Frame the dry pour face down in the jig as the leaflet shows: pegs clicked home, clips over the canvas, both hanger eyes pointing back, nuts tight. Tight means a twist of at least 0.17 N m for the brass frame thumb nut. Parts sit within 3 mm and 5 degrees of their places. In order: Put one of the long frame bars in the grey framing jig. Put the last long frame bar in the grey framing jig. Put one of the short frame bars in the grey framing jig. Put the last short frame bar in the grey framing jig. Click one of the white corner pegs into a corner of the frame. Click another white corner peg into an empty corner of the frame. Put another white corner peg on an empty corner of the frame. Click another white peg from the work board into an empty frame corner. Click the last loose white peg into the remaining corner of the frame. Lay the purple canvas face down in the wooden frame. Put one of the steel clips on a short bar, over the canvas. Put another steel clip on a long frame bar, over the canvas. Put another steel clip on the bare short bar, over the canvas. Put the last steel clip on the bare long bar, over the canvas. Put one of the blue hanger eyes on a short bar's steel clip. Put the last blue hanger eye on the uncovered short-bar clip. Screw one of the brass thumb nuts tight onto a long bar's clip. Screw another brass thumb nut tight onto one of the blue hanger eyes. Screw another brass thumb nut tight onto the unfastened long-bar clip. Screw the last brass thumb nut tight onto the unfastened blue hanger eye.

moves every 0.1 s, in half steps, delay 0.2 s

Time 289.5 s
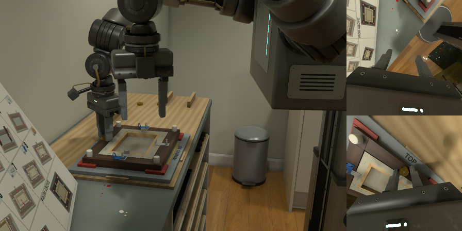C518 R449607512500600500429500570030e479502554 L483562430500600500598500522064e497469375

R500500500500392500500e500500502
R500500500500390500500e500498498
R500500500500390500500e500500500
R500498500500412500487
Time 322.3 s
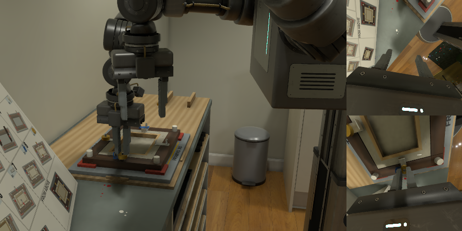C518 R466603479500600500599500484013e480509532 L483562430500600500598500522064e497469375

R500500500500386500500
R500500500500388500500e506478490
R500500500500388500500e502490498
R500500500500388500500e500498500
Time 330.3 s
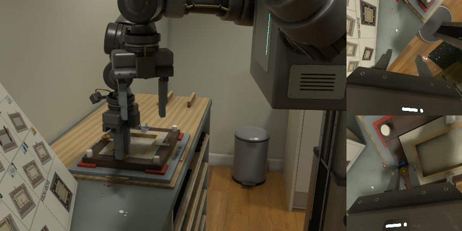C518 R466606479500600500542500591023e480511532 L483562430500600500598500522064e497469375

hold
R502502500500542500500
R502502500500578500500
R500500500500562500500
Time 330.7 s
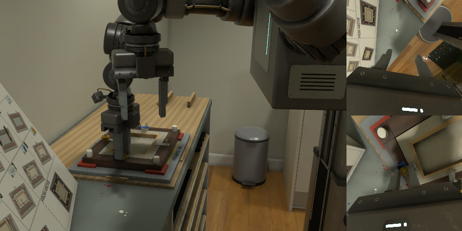C518 R466606479500600500546500589023e480511532 L483562430500600500598500522064e497469375

R500500502500528500500
hold
hold
hold
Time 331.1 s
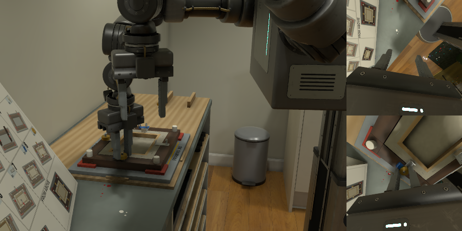C518 R466606479500600500574500568024e480514533 L483562430500600500598500522064e497469375

R500500502500500500510
R500500502500500500508
hold
R500500500
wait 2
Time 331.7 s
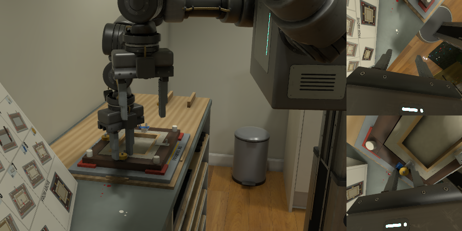C518 R466606479500600500574500568032e480514533 L483562430500600500598500522064e497469375

hold
hold
R502480502e500476504
R502458508500498500506e502452506
R504444526500496500500
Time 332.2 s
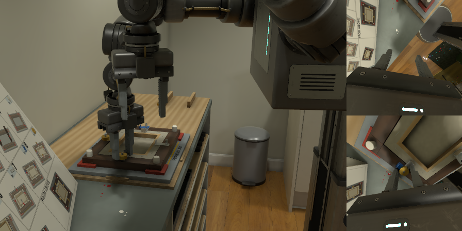C518 R466606479500600500574500568032e480514533 L483562430500600500598500522064e497469375

R508448548500492500500e500440548
R511466582500486498500e499444576
R515488610500482498500e499464602
R519504628500480498500e501486622
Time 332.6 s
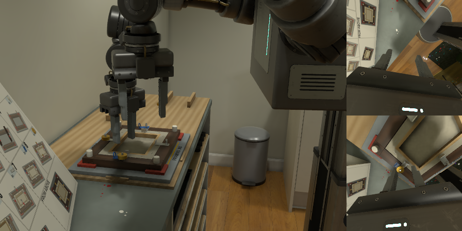C518 R467595485499600500571501571038e480504538 L483562430500600500598500522064e497469375

R521510632500478500500e507496626
R521514634500476500500e515500626
R521514634500476498500e525506630
R521514636500476498500
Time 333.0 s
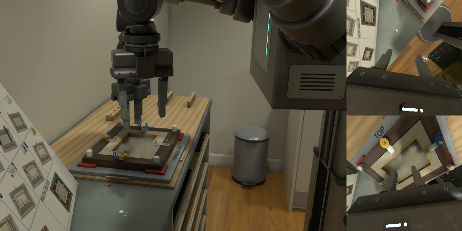C518 R470596515499600500557501582038e481499568 L483562430500600500598500522064e497469375

R521512636500476500500
R521512636502478500500
R521514634502478500500
R521514636500476500500e569502608
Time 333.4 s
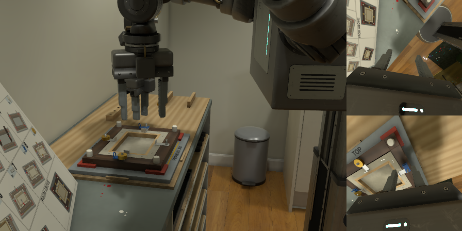C518 R474599543500600500543501590038e489500594 L483562430500600500598500522064e497469375

R519512634500476500500e577500605
R519512636500478500500e583508599
R521514636502478500500e587522593
R521512634502476500500
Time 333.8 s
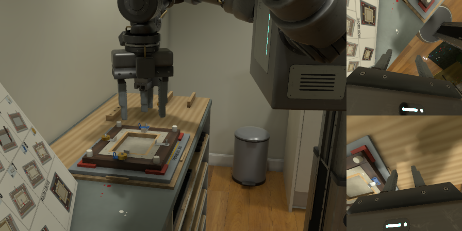C518 R478602567500600499529501596038e500501611 L483562430500600500598500522064e497469375

R521514636502476500500e595536579
R519512634500476500500
R521514636500476500500
R519514632502478500500
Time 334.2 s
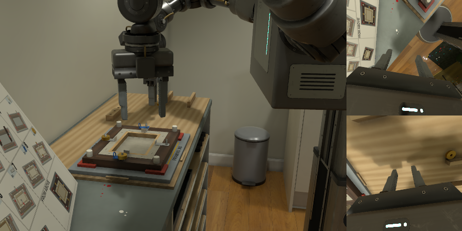C518 R482605598500600500511500599038e524508633 L483562430500600500598500522064e497469375

R519512620502480500500
R513508592502484500500
R508504560500488500500
R504502528
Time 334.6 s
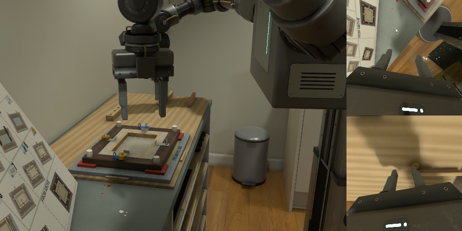C518 R485607623500600500497500600038e537511640 L483562431500600500598500522064e497469375

hold
hold
R500498500502500500500
hold
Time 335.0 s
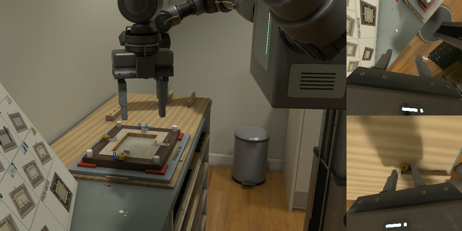C518 R486608626500600499494501600038e538511641 L483562430500600500598500522064e497469375

hold
R502518498
R504534498
R504540500e498528502
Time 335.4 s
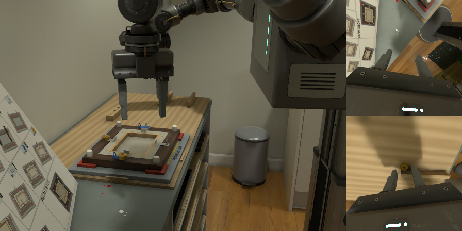C518 R486608627500600500494500600038e538511641 L483562430500600500598500522064e497469375

R502534500
R502522500
hold
hold
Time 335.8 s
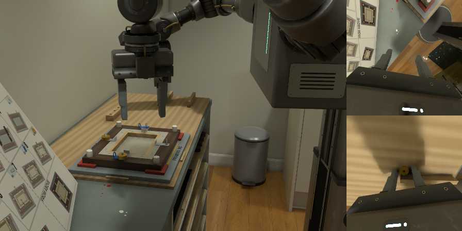C518 R487616627500600500494500600038e537516640 L483562431500600500598500522064e497469375

R500498498500500502462
R500500500
R500500500500500500500
hold
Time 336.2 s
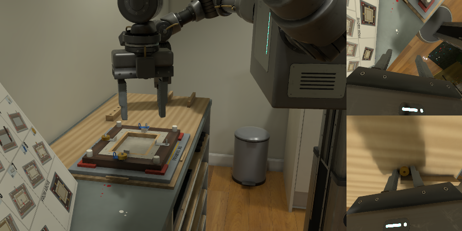C518 R486615626500600500494500600027e537516641 L483562430500600500598500522064e497469375

R500500500
hold
hold
R500480500
R500456500
